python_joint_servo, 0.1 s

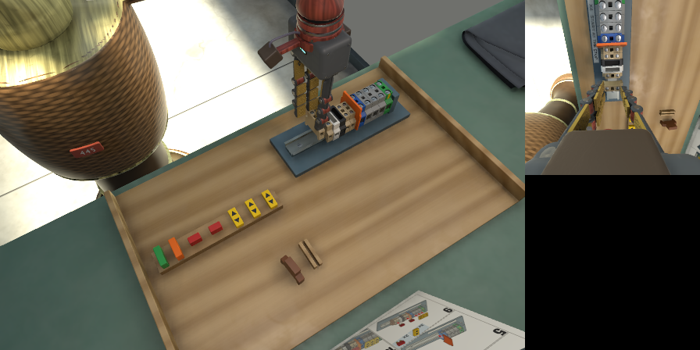R joints -55 16 37 93 -3 33 -44, 351 439 113, 4 0 -100, 98 19 4, 33. Torso joints 261. Camera 738 235 644, -48 12 -87, 33 94 -5
arm.servo_j([-0.953, 0.273, 0.637, 1.631, -0.049, 0.569, -0.770])
arm.gripper.move(0.033)
torso.move(0.261)

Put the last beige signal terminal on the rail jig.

arm.servo_j([-0.958, 0.290, 0.644, 1.621, -0.043, 0.551, -0.766])
arm.gripper.move(0.023)
